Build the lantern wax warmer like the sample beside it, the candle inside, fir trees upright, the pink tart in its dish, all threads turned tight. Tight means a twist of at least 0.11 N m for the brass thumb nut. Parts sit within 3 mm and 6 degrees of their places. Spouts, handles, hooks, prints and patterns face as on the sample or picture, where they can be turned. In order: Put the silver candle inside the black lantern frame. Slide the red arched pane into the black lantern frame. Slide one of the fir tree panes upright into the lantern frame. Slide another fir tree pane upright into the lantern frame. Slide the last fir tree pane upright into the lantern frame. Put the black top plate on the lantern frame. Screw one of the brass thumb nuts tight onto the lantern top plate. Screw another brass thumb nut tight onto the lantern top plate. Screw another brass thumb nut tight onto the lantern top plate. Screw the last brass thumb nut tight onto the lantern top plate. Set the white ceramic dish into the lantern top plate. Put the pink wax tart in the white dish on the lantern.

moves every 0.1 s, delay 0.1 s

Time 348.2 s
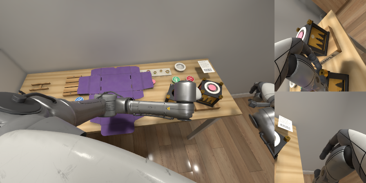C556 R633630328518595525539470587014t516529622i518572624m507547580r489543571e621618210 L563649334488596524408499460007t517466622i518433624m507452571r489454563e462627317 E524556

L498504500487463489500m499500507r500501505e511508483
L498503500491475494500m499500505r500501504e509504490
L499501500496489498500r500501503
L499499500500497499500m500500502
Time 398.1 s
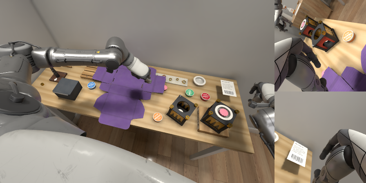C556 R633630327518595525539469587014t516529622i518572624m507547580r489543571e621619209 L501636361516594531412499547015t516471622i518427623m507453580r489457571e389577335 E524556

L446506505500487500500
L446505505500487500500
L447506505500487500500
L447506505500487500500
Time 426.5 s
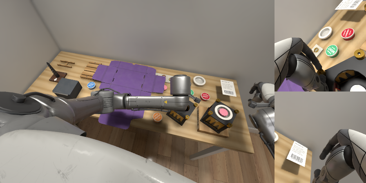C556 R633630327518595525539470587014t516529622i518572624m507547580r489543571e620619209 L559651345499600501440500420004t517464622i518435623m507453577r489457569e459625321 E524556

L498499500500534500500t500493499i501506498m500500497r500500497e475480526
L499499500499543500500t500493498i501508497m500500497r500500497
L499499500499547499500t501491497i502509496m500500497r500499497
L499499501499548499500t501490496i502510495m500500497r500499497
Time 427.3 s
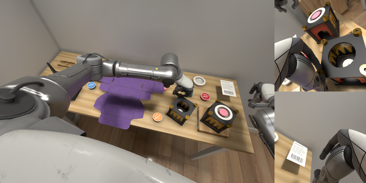C556 R633630327518595525539469587014t516529622i518572624m507547580r489543571e621619209 L559652344499600502405498532003t517464622i519435623m507453570r489455562e449598347 E524556

L500498501499548500500t501489497r499499499
L500498501499548500500t501489497m500499499r499499499
L500498500499548500500t501489496r500499499
L500498499499548501500t500490496
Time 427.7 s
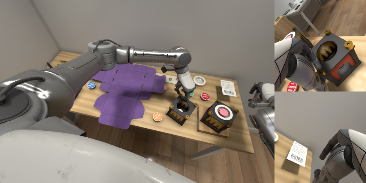C556 R633630327518595525539469587014t516529622i518572624m507547580r489543571e621619209 L560652345500600501451499587004t517463622i518434623m507452568r489454560e464586352 E524556

L500499499500548501500t500490496
L500499499500547501500t500490497
L500498499500539501500t500490497
L500498499500529501500t500490497
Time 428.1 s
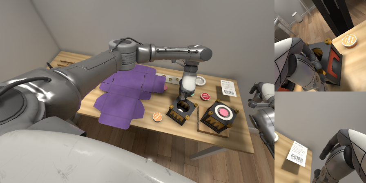C556 R633630327518595525539470587014t516529622i518572624m507547580r489543571e620619209 L559652345501600500524500597004t517463622i518434623m507451567r489454560e488581345 E524556

L499498499500516501500t500490497
L499498499501506501500t500490497
Lt500490497
Lt500490497
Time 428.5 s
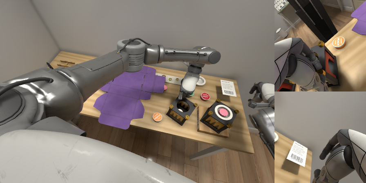C556 R633630327518595525539470587014t516529622i518572624m507547580r489543571e620619209 L559651344500600500538500593004t517463622i518434624m507451567r489454560e492580344 E524556

Lt500492497i501509496
L500499498500499500500t500497499i500503499
L500499498500498500500t500501500i500499500
L499497499500493500500
L499496499500486500500t500501500e491499505
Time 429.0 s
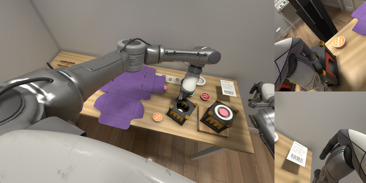C556 R633630327518595525539470587014t516529622i518572624m507547580r489543571e620619209 L560651344500600501537499593006t517464622i518433624m507451567r489454560e492580343 E524556

L499496499500472499500t500501500i500500499e476502511
L498497500500458499500t500503500i500497500
L497498501500453499500m500500501r500501501
L497498501499452499500t500503500m500501506r500502505
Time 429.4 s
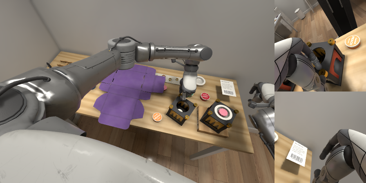C556 R633630327518595525539470587014t516529622i518572624m507547580r489543571e620619209 L560651344499600501497499600008t517466622i518432623m507451567r489454560e481582348 E524556

L498499500499451499500m500502508r500501507
L498499499500451499500m500502508r500500507e453510504
L498499499500451498500t500501500m500500506r500501506
L498499499500452498500m500500505
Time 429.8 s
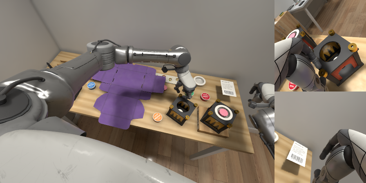C556 R633630327518595525539470587014t516529622i518572624m507547580r489543571e621619209 L560650345498600501430498572011t517469622i518430624m507453575r489455567e460587352 E524556

L498500499500452498500r500501503e471532485
L498500498501452498500
L498499497501452499500
L499499498501452499500
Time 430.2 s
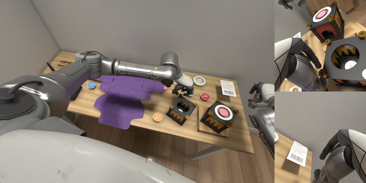C556 R633630327518595525539470587014t516529622i518572624m507547580r489543571e621619209 L560650345499600500400499508011t516469622i518430624m507453580r489456571e447598346 E524556

L499501499501451499500
L498501499501452500500
L498502499502460500500
L499503498502471500500
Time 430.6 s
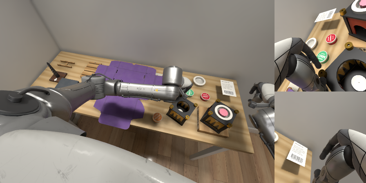C556 R633630327518595525539470587014t516529622i518572624m507547580r489543571e621619209 L559650345500600499420499440011t516469622i518430624m507453580r489456571e452617332 E524556

L499502499501484500500
L498500500501494501500
hold
hold
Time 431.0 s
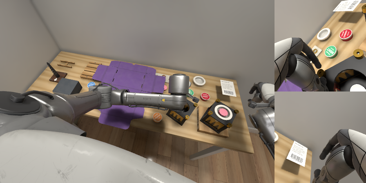C556 R633630327518595525539470587014t516529622i518572624m507547580r489543571e620619209 L559651344500600500440500420011t516469622i518430624m507453580r489456571e457622326 E524556

hold
Le506512483
Le511524465
Le515526458
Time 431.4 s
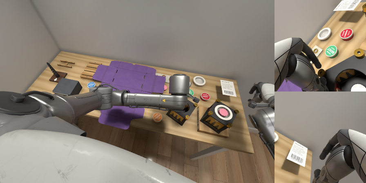C556 R633630327518595525539470587014t516529622i518572624m507547580r489543571e621619209 L559651344500600500440500420011t516469622i518430624m507453580r489456571e459627318 E524556

L499500499e518523457
Le520519457
Le516512468
hold
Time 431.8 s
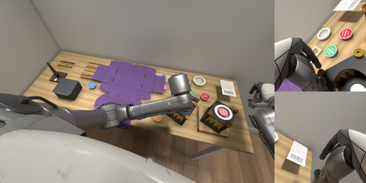C556 R633630327518595525539470587014t516529622i518572624m507547580r489543571e620619209 L559651345500600500440500420011t516469622i518430624m507453580r489456571e465634304 E524556

hold
hold
hold
L499500499t500499500i500502500
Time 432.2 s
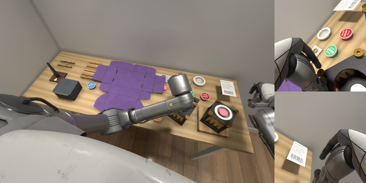C556 R633630328518595525539470587014t516529622i518572624m507547580r489543571e620619209 L559652345500600500440500420011t516469622i518430624m507453580r489456571e467636300 E524556

Lt501496500i500505500e497498508
Li500505500e494496512
Lt501496500i501506499e495495512
L498499500500501500500t501496500i500501499e495496511
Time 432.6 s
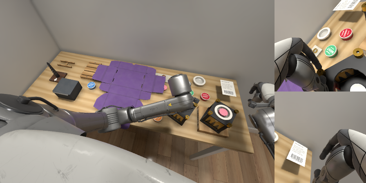C556 R633630328518595525539469587014t516529622i518572624m507547580r489543571e620619209 L559652344500600501440500420006t517466622i518433624m507453580r489456571e465635303 E524556

L498499499500502500500t501496500e494496511
L499499499500504499500t500498499i500504498e493495513
L499499500500507499500t500495498i501510496m500500497r500500497e490493517
L499499500499515500500t500491497i502513495e485489525
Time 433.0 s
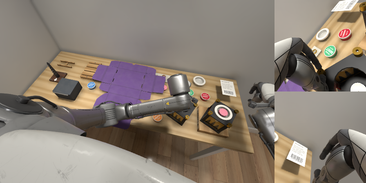C556 R633630328518595525539469587014t516529622i518572624m507547580r489543571e620619210 L559652345500600501435501424004t517464622i518434624m507453579r489456571e461632310 E524556

L499499500499524500500t500490497i502513495m500500496r500500497
L499499500500537500500t500490497m500500497r500500497
L499499499500548500500t500489496m500500497r500500497
L499499499499552500500t501489496m500500497r500500497
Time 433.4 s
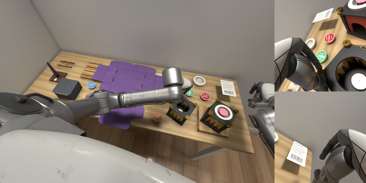C556 R633630327518595525539469587014t516529622i518572624m507547580r489543571e621619209 L559652345499600501409500458003t517464622i519436623m507453575r489456567e454627320 E524556

L499499500498552500500t500489497m500500497r500499497
L499499500498552499500t500490497m500500497r500499497
L499499500499553499500t500490497m500500497r500499497
L499499500499553500500t500489497m500500497r500499497e531462525
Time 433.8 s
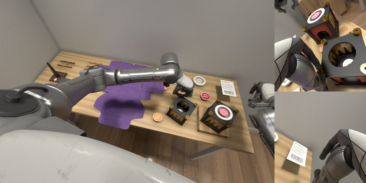C556 R633630327518595525539469587014t516529622i518572624m507547580r489543571e621619209 L560652345499600501407499535003t517464622i519435624m507453572r489455563e451609339 E524556

L499498500499553500500t500489497m500499497
L499498499499553500500t500490497r500499498
L499499499499553501500t500490497m500499499
L499499499499553501500t500490496m500499499e561471496
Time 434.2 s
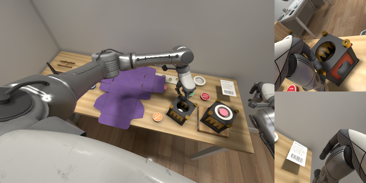C556 R633630327518595525539470587014t516529622i518572624m507547580r489543571e621619209 L560652344500600501460499592003t517463622i518435624m507452568r489454560e466594347 E524556

L499499499499552501500t500490496
L499499499500543501500t500490496e549476490
L499498499500532501500t500490497e537478492
L499498499500518501500t500490497
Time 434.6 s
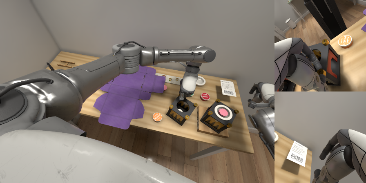C556 R633630327518595525539470587014t516529622i518572624m507547580r489543571e620619209 L559652344500600500528500596004t517464621i518435624m507451567r489454560e488584344 E524556

Lt500490497
Lt500490496
Lt500490496
Lt500492497i502509496
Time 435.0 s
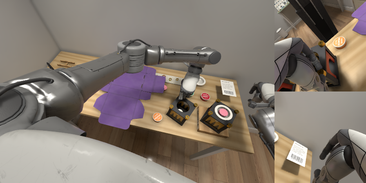C556 R633630327518595525539470587014t516529622i518572624m507547580r489543571e620619209 L560652344500600500537500593004t517463622i518435624m507451567r489454560e493581343 E524556

Lt500497500i501503499
L498499499500498500500t500501500i500499500
L498498500500493500500
L499497500500486499500t500501500
L499496499500471499500t500501500i500500499
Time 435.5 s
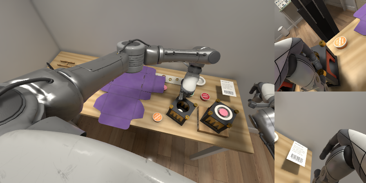C556 R633630327518595525539470587014t516529622i518572624m507547580r489543571e620619209 L559652344499600500533500594006t517465622i518433624m507451567r489454560e491581344 E524556

L498496500500457499500t500503500i500498499e458508515
L497497501500450499500t499504500i499496500
L497498500500449499500t499503500i499496500
L498499500500449499500m500501505r500502505
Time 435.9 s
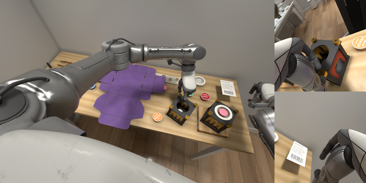C556 R633630327518595525539470587014t516529622i518572624m507547580r489543571e620619209 L560651345499600501467498594011t517468622i518431624m507451567r489454560e469586350 E524556

L499499499500450499500m500502508r500503507
L498500499500450498500m500502508r500503507
L498500499500450498500m500500507r500501506
L498499498500450498500m500500505r500500505e474537480
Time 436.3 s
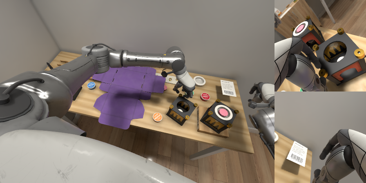C556 R633630327518595525539470587014t516529622i518572624m507547580r489543571e620619209 L560651345498600501415498553011t517469622i518429624m507453575r489457566e454591350 E524556

L498499498500450498500
L499499498501450498500
L499500498502449499500
L499500498501449500500
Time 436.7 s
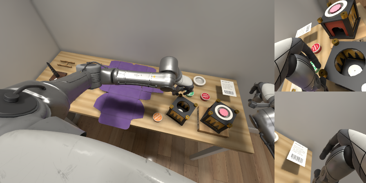C556 R633630327518595525539470587014t516529622i518572624m507547580r489543571e621618209 L559650345499600499402499481011t517469622i518429624m507453579r489457571e447608340 E524556

L499501498501451500500
L499503498502458500500
L499503499502469500500
L499502499501483501500
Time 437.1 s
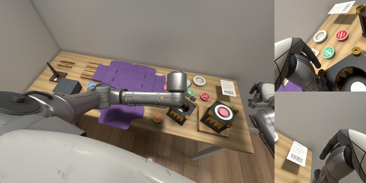C556 R633630327518595525539470587014t516529622i518572624m507547580r489543571e621619209 L559651345501600499438500422011t517469622i518429624m507453579r489457571e457623324 E524556

L498500499501494501500
hold
hold
L499500499t500499500i500502500
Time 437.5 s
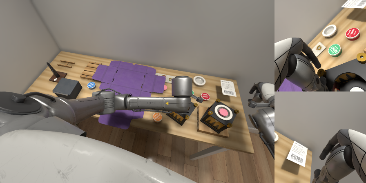C556 R633630327518595525539470587014t516529622i518572624m507547580r489543571e621619209 L559651344500600500451500413011t517469622i518429624m507453579r489457571e461626320 E524556

Lt501496500i501505500
hold
L499500500500501500500t501496500i501505500
Lt501496500i500501500
